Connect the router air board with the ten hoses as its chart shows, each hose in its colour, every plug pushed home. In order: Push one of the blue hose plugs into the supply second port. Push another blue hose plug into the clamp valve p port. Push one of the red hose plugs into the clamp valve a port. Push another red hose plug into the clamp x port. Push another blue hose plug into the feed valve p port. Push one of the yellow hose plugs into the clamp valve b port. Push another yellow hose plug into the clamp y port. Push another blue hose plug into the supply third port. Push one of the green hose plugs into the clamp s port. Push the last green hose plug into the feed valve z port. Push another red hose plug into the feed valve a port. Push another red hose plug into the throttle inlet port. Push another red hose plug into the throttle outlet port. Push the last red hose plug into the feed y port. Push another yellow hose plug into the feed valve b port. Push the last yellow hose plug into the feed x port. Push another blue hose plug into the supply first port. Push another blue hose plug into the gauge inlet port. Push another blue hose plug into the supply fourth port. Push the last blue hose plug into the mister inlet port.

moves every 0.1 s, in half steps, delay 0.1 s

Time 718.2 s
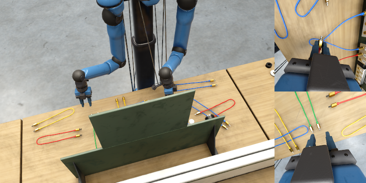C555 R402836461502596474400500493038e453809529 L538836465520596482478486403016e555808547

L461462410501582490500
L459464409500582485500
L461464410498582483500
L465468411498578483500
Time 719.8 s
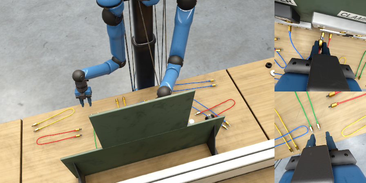C555 R402837461502596474400500493038e453809529 L528824414509593464403499475016e545793509

hold
hold
hold
hold
L507500496
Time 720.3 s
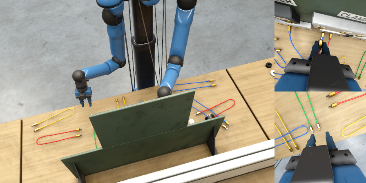C555 R402837461502596474400500493038e453809529 L528824414509593464403499474016e545793508

L515500489
L514500485
L510500484
L508498485
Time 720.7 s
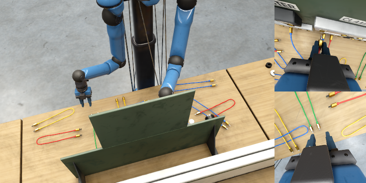C555 R402837461502596474400500493038e453809529 L530824412509593464403499474016e545792507

L506498485
L504498483
L505496481499500498500
L506498485
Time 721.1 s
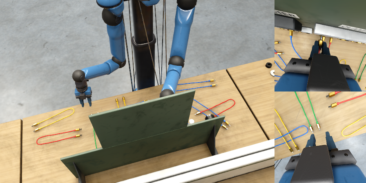C555 R402837461502596474400500493038e453809529 L531824409509593464403499475016e545790504

hold
hold
hold
L505496487496500499500
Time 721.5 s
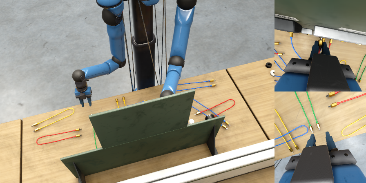C555 R402837462502596474400500493038e453809530 L531824408509593464403500475016e545789503

L507496479
L508496475494498500500
L509494471492498500500
L510494470
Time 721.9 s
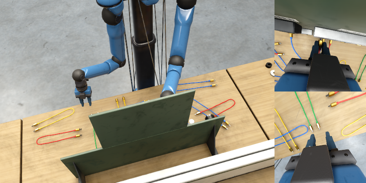C555 R402836462502596473400500493038e453809530 L532824407509593464403500475016e545788502

L506494475
hold
hold
L506496483494500499500
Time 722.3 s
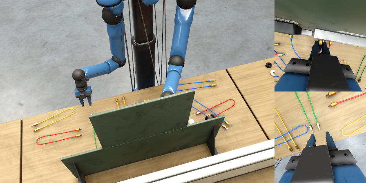C555 R402836462502596473400500493038e453809530 L532824406509593464403500475016e545788502

L504498491498500500500
L504498493
hold
hold
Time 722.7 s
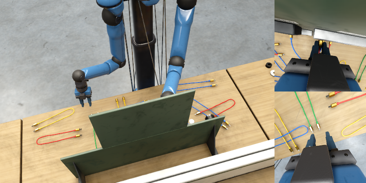C555 R402837461502596474400500493038e453809529 L532824406509593465403500475016e546788502

L500500498
L499500504500500500500
hold
hold
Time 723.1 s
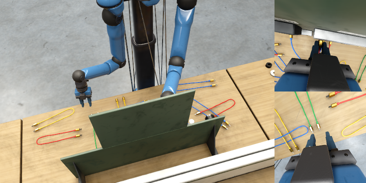C555 R402837461502597474400500493038e453809529 L532824406509593464403500475016e545789503

hold
L502500500
L503500497500500500511
hold
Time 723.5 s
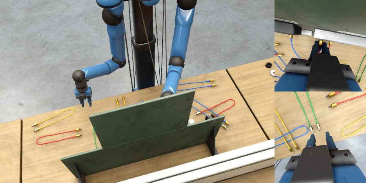C555 R402837461502596474400500493038e453809529 L532824406509593464403500475016e546788503

L501500496
hold
hold
hold
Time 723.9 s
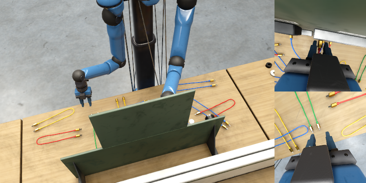C555 R402837461502596474400500493038e453809530 L532824406509593464403500475027e545788502

R502500500 L500498500
R515502504502492500500 L499490506
R536506505504482501500 L497482514
R564510500504466501500 L493470529
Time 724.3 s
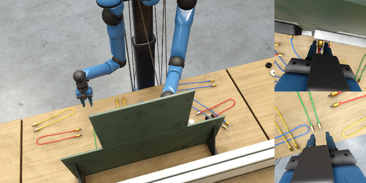C555 R404837461503597475401500488038e454809530 L532823406509593464403500475027e546788502

R590516496506452501500 L491462545
R605520494506444501500 L489468567
R611520493506442500500 L493480585500498500511
R615518496505440497500 L519494596502498500500
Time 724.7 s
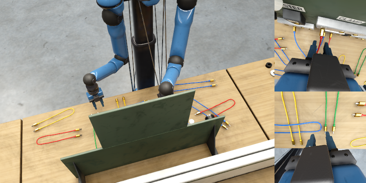C555 R425841460509598482412500453038e458809535 L529816418509593464403500475027e545792508

R615518503503440495500 L552506596502498500500
R619516512501440494500 L579516593504496501500
R625512522500440492500 L599520589504494501500
R624506526498440491500 L606522587504496501500
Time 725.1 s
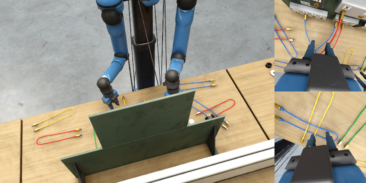C555 R450845462518598491442503419038e458808541 L542817439509593465404499472038e551802524

R621500529497440489500 L605522589504496499500
R619498535497442487500 L603522588504496499500
R618502541495442486500 L603520588504494501500
R614520531495444486500 L603520588504494501500
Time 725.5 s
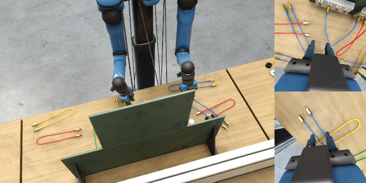C555 R477845469527596499483504402038e455807546 L565822458509594467405499470038e559807543

R605538519495448486500 L603522588504496499500
R578536510495462486500 L604522586504496499500
R548524504496478491500 L606522585504494499500
R524512502497490495500 L606520587504494499500
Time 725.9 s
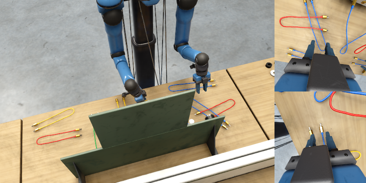C555 R496852473534594507517501401038e451808545 L587826477509595470406499466038e559809559

R508504500499496498500 L603520588504496499500
R500500500500498498500 L603520588504496499500
L603520588504494499500
L605522589504494499500
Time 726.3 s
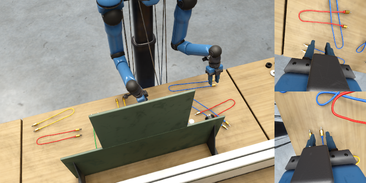C555 R498853473535593507520500402038e451808544 L610830496509596473407499463038e554808564

L606522587504494499500
L602520584504494499500
L595518580504496499500
L571514562504498499500
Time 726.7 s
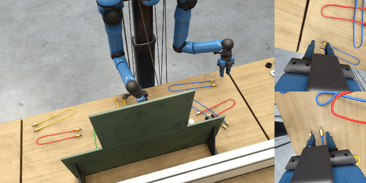C555 R498853473535593507520500402038e451808544 L632835515510596475408499460038e557809559

L545508541
L522504520502498499500
hold
R500500500
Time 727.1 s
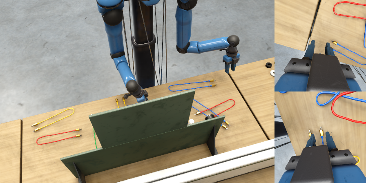C555 R498853473535593507520500402038e451808544 L640837522510597476409500459038e563809557

hold
R500502500500500500492
R500510500500502500500
R500520498500504500500
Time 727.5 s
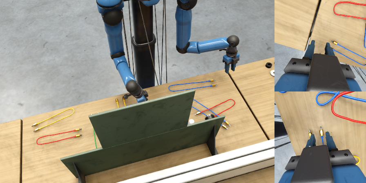C555 R498854473535593507520500402038e451808544 L640837522511597477409500459038e563809557

R501532496500506500500
R499542496500506502500
R499542498
R500534500
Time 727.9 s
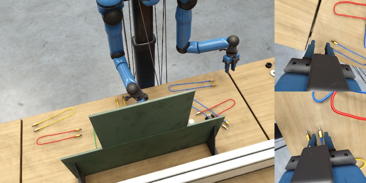C555 R498862472535594506516500401030e451808544 L640837522511597477409500459038e563809557

R500522500
R500512500
hold
R500502500500500500470
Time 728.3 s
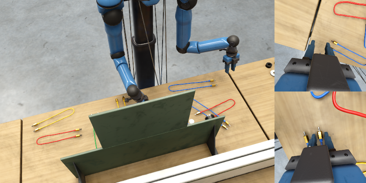C555 R498866472535594506516500401030e451808544 L640837522511597477409500459038e563809557

hold
hold
hold
hold
hold
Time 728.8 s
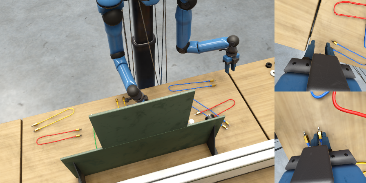C555 R498866472535594506516500401016e451808544 L640837522511597477409500459038e563809557

hold
hold
R500490500
R500474500
R500448494498502500500
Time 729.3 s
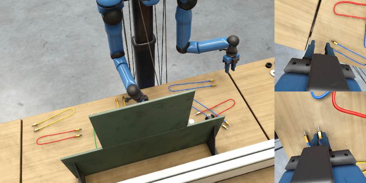C555 R498864472535594506516500401016e451808544 L640837522511597477409500459038e563809557

R498424485496504499500
R495406472495506497500
R493396463493508496500
R491394454491510496500
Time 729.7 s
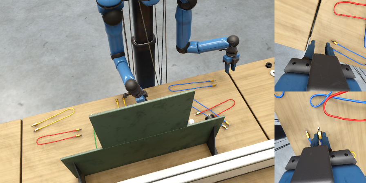C555 R498846468537593501513496401016e451808543 L640837522511597477409500459038e563809557

R489402448491510494500
R484426432495512497500
R480456418498514500500
R477496414504512501500
